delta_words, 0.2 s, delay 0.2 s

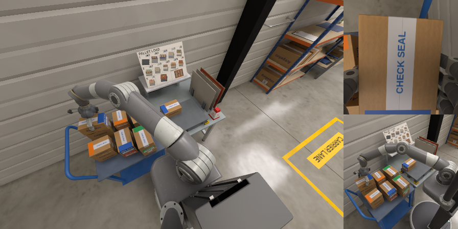R -605 754 453, -24 97 -9, -33 0 94, 110, tips 0 -71 176, 30 63 178, 0 63 178, -30 63 178. Base. Camera 1000, 0 82 57, 100 0 0

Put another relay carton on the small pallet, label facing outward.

R right 1 up 8 tipaway 0 close 15t500525500i500485500m500485500r500485500 B500500500
